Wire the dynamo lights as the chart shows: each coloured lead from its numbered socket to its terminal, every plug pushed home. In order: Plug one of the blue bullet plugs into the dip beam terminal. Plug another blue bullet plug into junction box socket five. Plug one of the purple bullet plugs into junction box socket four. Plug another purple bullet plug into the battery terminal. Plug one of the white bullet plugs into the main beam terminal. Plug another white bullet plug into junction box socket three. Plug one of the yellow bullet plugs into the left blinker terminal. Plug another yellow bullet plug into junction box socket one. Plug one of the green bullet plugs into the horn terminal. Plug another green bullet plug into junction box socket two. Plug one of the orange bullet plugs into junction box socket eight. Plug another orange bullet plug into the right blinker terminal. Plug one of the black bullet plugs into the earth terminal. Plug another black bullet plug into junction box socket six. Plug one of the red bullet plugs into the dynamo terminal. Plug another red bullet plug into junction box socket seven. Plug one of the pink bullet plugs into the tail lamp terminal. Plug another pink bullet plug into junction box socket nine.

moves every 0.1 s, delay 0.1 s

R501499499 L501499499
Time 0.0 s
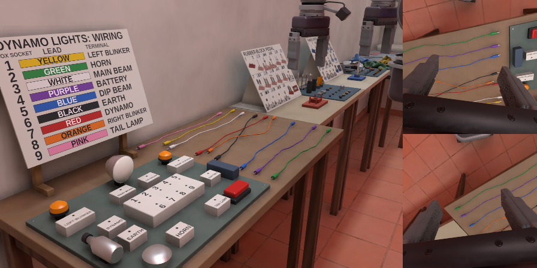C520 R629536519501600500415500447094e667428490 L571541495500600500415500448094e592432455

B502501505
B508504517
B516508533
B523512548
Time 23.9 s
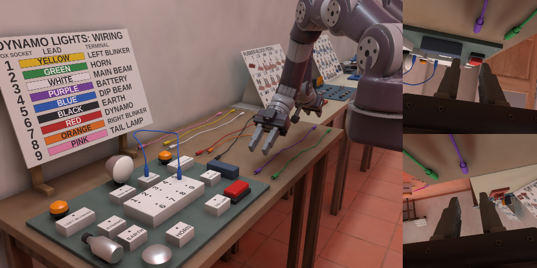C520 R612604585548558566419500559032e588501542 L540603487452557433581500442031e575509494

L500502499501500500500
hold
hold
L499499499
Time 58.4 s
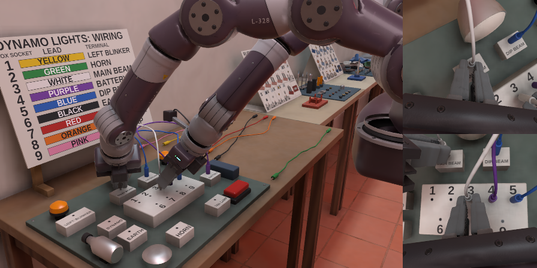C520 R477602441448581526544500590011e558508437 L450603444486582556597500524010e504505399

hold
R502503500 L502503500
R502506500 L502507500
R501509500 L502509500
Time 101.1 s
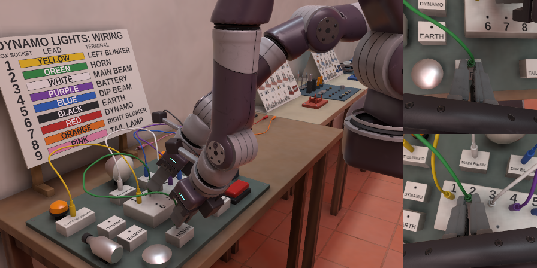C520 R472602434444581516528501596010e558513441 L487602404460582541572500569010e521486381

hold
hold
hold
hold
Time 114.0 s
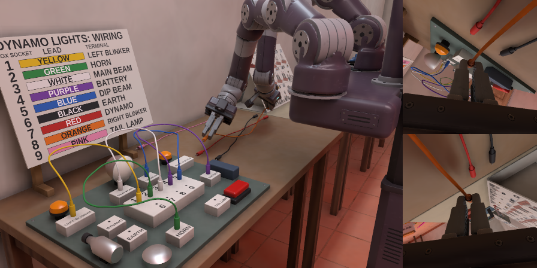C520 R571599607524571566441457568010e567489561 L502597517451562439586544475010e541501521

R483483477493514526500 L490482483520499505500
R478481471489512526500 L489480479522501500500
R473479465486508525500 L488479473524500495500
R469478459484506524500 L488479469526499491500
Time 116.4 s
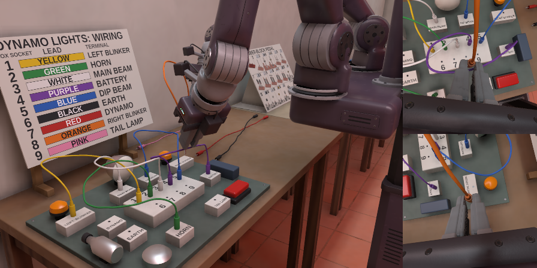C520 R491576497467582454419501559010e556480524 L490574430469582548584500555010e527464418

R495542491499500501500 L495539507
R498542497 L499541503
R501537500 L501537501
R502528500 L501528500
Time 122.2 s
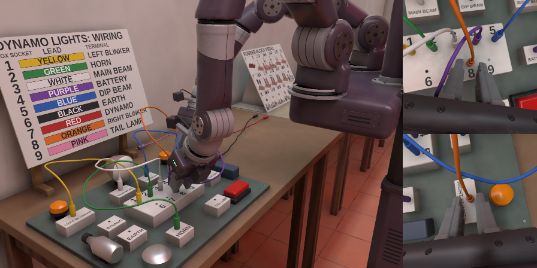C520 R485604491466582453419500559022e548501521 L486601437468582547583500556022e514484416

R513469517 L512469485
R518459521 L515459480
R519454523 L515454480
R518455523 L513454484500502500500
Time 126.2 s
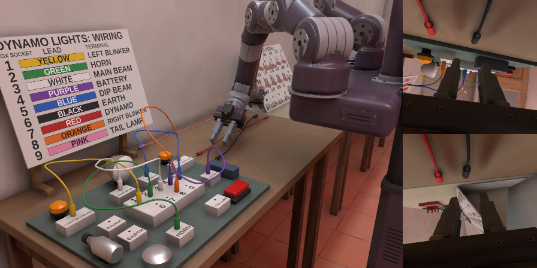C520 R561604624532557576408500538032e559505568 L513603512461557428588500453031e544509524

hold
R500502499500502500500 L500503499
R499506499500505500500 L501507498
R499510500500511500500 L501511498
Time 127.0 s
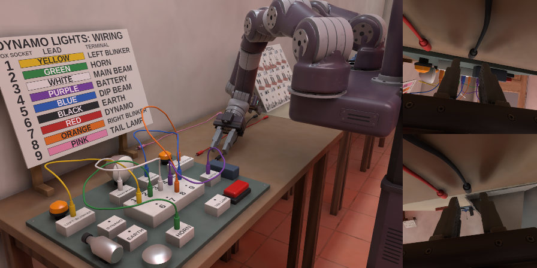C520 R560613624548558566419500559032e556516569 L513612512461557428588500452031e544517525

R501507499 L501508498
hold
R500500499500500500468 L500501499500500500469
L500500499
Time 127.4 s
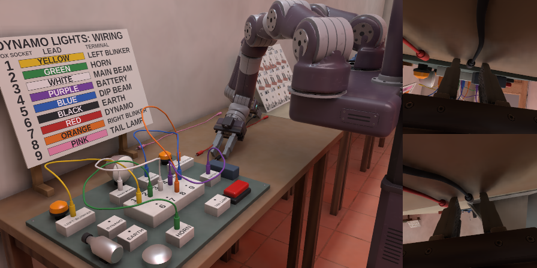C520 R560615624548558566419500559012e556518569 L513614512461557428588500452020e545519525

hold
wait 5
R500499498
hold
R500499498
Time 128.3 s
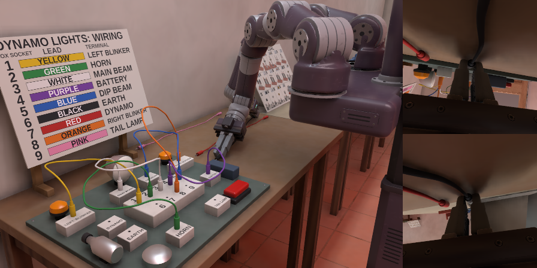C520 R560615624548558566419500559011e556518569 L513614512461557428588500452010e545519525

hold
hold
R498486494501500502500 L498486496502497503500
R495473488503502506500 L494474493506495507500
R493468483506507513500 L491469492512493512500
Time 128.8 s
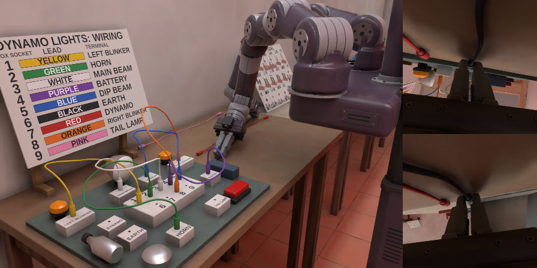C520 R559611623546558567419497559011e556512567 L512610512461558428589504455010e544513524

R492468481509512520500 L490469491517492515500
R491471482510514524500 L489473492520493515500
R491475482509515525500 L489477494522494512500
R491478482507515525500 L490479494523494508500
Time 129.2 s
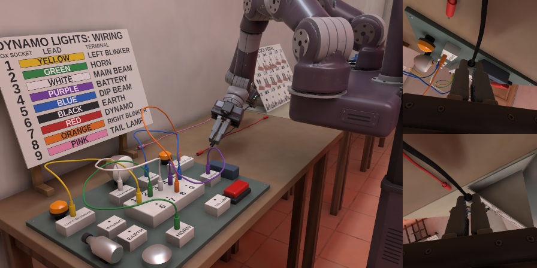C520 R556598615539562568436466569011e557497561 L508599508455567441589532469010e542494517

R490477480506514526500 L489479493525494506500
R488476476504513526500 L488479491527494502500
R486474472502512526500 L487477490528494498500
R484474469501511526500 L486476489528493495500
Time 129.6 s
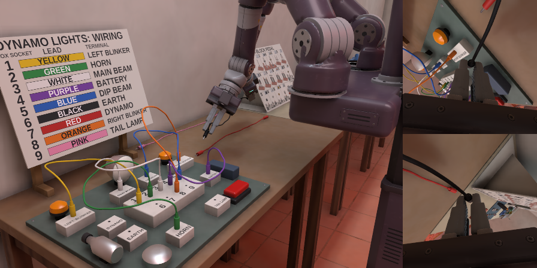C520 R550587604525571566473440575011e561483554 L501588505456585471589545497010e538474501

R483475467500510525500 L486476488528492495500
R482476465498510524500 L485476487527490495500
R481475463496510525500 L483476486526488494500
R480476459494508524500 L480477485525489493500
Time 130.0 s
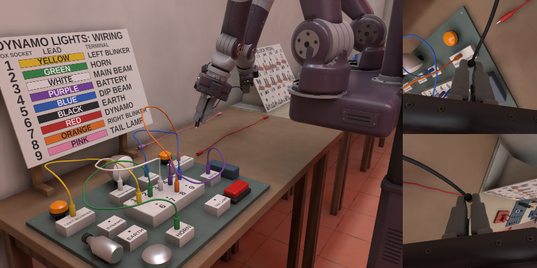C520 R541577589506578563509437577011e568470543 L494578499466594503591532527010e536461478

R477476455492506524500 L478476483524491493500
R476478453491504522500 L476476481522495494500
R475479450489502520500 L475478480520499495500
R474481448488501519500 L474480479517502496500
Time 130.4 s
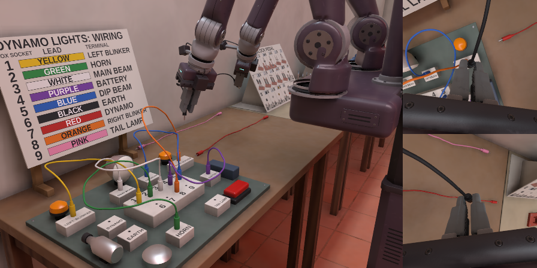C520 R532568572486582555531451582011e577460532 L485569492473592530590513541010e530454462

R474483447488500517500 L474482478515504496500
R474484446487499516500 L474484477512507496500
R475486446486498515500 L474486477509509497500
R475488445486497513500 L473489476507510498500
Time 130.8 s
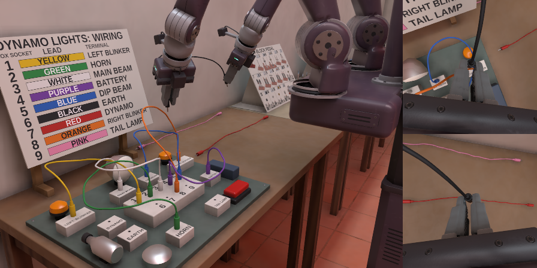C520 R519561546462584538541478589011e583456525 L472560481484584551594498533010e521455450

R476490446488495510500 L473491475504509500500
R476492446491493508500 L473494474502507502500
R477494447492492507500 L473495474500504503500
R479495451494492505500 L475496476499500503500
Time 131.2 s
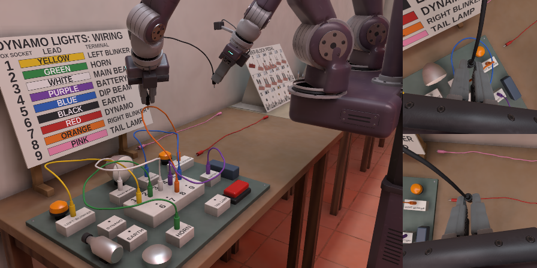C520 R509558526451584524536494593011e582457518 L462558470490582556597497523010e514461443

R483496460496492504500 L480497481499498503500
R491498477 L489498490
R498499492499498502500 L497499497
hold
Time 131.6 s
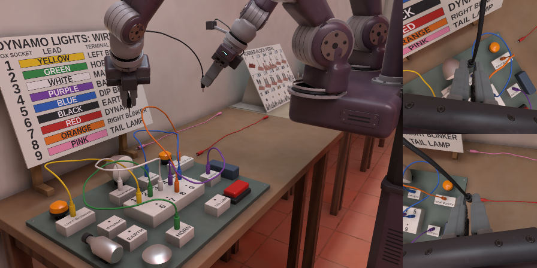C520 R503557512445582516528500596011e581459515 L454557463487582555597500524010e512463440

hold
hold
R501499500
L502499501
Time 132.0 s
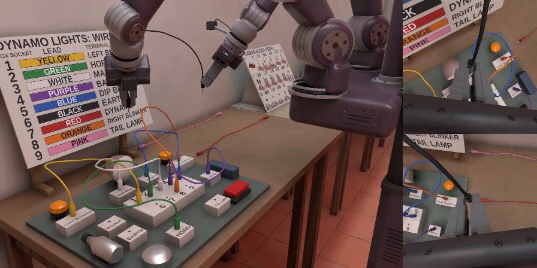C520 R503557512445582516528500596011e581459515 L454557464486582555597500524010e512463440

R502499502
hold
hold
hold
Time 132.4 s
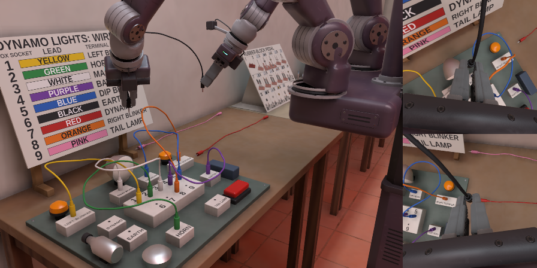C520 R503557512445582516528500596011e581459515 L454557464486582555597500524010e512463440

hold
hold
B495505500
B487512500
B479519500
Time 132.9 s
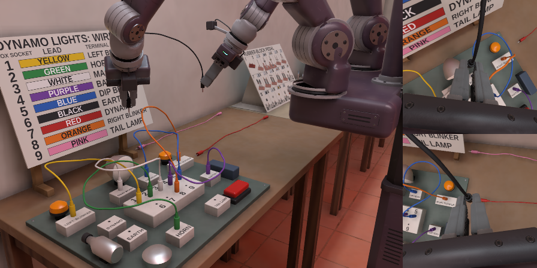C520 R503557510445582515528501596011e582459511 L455557462487583555597500524010e513463437

B472526500
B465533499
L501499499501500500500 B460539499
B456542499
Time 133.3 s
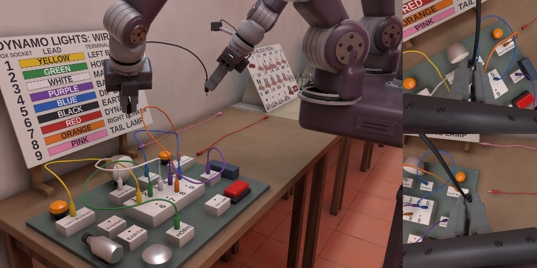C520 R507557489445582516528500596011e585459491 L459557441487582556597500524010e516463417

B454544500
L501499500 B452545500
B452545499
R502499500 B455543499
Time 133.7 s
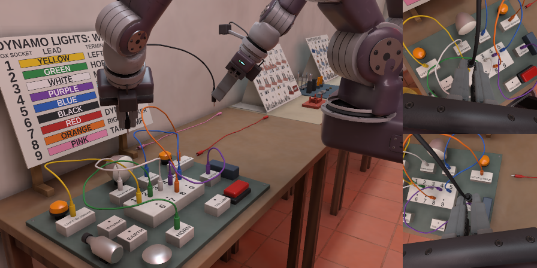C520 R512557461445582516528500596011e590459464 L463557413487582556597500524010e520463389

B458539500
B463535500
B470529500
B476523500
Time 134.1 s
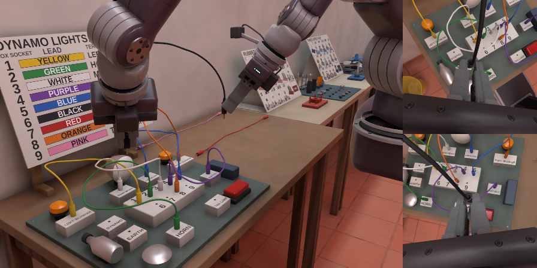C520 R516557439445582516528500596011e594459442 L467557390487582556597500524010e524463367

B484515500
B492508500
hold
hold
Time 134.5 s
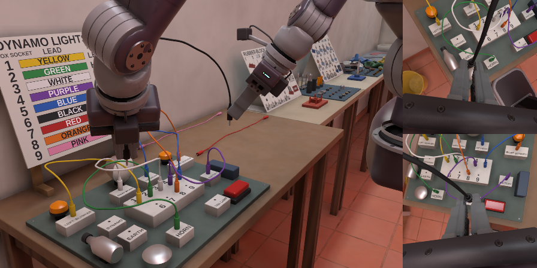C520 R517557432445582516528500596011e595459436 L468557384487582556597500524010e525462361

hold
hold
hold
hold
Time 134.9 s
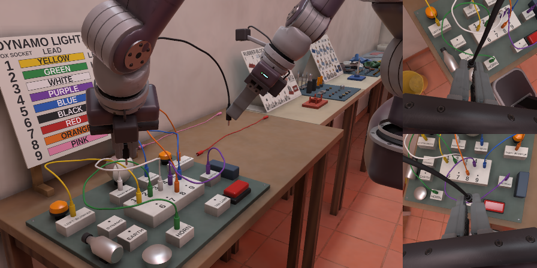C520 R516557433445582516528500596011e594459435 L468557385487582556597500524010e525463361

hold
hold
hold
hold
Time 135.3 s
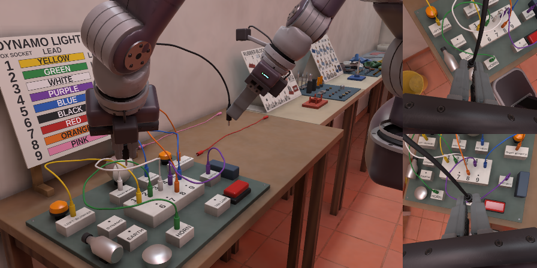C520 R516557433445582516528500596011e594459435 L468557385487582556597500524010e525463361

hold
hold
hold
hold
R491499497 L501499503
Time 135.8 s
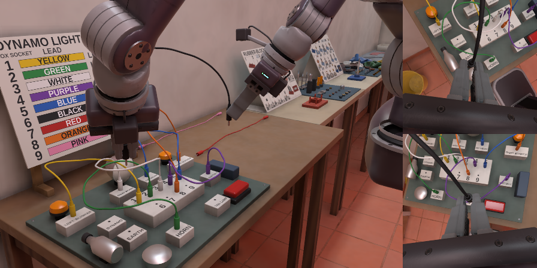C520 R516557433445582516528500596011e594459435 L468557385487582556597500524010e525463361

R479499494 L499499507
R469501491 L498501510
R463502489 L497503511
R462506489 L498506511
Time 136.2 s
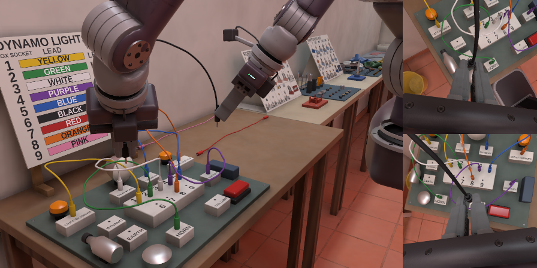C520 R506558430445582516528500596011e585463433 L467558388487582556597500524010e524463363

R463510489500500502500 L499510511
R466517490 L499517510
R471523492 L499523509
R477530493500499502500 L500531507
